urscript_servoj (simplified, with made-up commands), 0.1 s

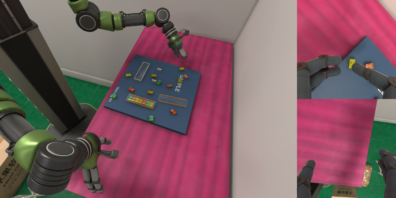R joints -5 32 68 39 -109 66, 646 -95 149, 15 7 -99, 58 -81 3, 126, tips 0 -75 146, 12 74 147, -12 74 147. L joints 47 8 86 49 -62 85, 520 571 86, 37 30 -88, 86 -48 20, 18, tips 0 18 129, 12 -17 130, -12 -17 130. Torso joints 837. Base. Camera 833 -123 716, -35 46 -82, 76 65 4
right: servoj([-0.0895, 0.5506, 1.1910, 0.6881, -1.9068, 1.1554])
right: rq_move(0)
right: set_thumb([0.000, -0.075, 0.146])
right: set_index([0.012, 0.074, 0.147])
right: set_middle([-0.012, 0.074, 0.147])
left: servoj([0.8227, 0.1366, 1.5021, 0.8517, -1.0805, 1.4889])
left: rq_move(219)
left: set_thumb([0.000, 0.018, 0.129])
left: set_index([0.012, -0.017, 0.130])
left: set_middle([-0.012, -0.017, 0.130])
set_torso([0.837])
set_base([0.000, 0.000, 0.0000])

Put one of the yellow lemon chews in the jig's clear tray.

left: servoj([0.8062, 0.1466, 1.4820, 0.8589, -1.0816, 1.4751])
left: rq_move(217)
left: set_thumb([0.000, 0.019, 0.129])
left: set_index([0.012, -0.017, 0.131])
left: set_middle([-0.012, -0.017, 0.131])
set_base([0.000, 0.000, -0.0005])
